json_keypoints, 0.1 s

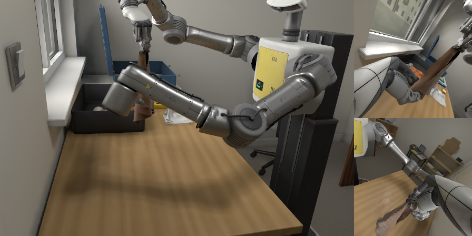R 651 2 402, -6 -2 -100, -34 94 0, 0, tips 18 48 134, 28 55 136, 7 51 135, -11 47 60. L 693 102 239, -65 -64 -41, -70 71 0, 35, tips 14 -25 135, 25 -76 136, 7 -76 136, -11 -44 71. Base. Camera 791 1065 551, -24 -90 -36, -97 23 5
{"right": {"points": [658.3, 5.3, 522.1, 654.1, -7.0, 402.4, 647.3, 11.8, 402.4], "thumb": [18.1, 47.7, 134.0], "index": [27.9, 54.8, 135.9], "middle": [6.8, 51.4, 134.7], "ring": [-10.6, 46.8, 60.3]}, "left": {"points": [771.5, 178.4, 288.7, 674.1, 121.5, 239.6, 712.5, 82.4, 239.4], "thumb": [14.3, -24.8, 134.7], "index": [25.5, -75.9, 135.6], "middle": [6.8, -75.7, 135.5], "ring": [-10.6, -43.7, 71.2]}, "base": [0.0, 0.0, 0.000]}

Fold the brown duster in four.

{"right": {"points": [658.2, 5.5, 522.2, 654.0, -6.9, 402.5, 647.2, 12.1, 402.5], "thumb": [20.8, 74.2, 121.3], "index": [20.8, 38.3, 128.6], "middle": [4.9, 39.6, 127.4], "ring": [-10.6, 46.3, 60.2]}, "left": {"points": [772.0, 167.7, 290.2, 672.9, 113.9, 240.7, 710.3, 73.4, 240.6], "thumb": [14.1, -24.7, 134.6], "index": [25.5, -76.3, 135.6], "middle": [6.8, -75.6, 135.6], "ring": [-10.6, -43.2, 70.9]}}
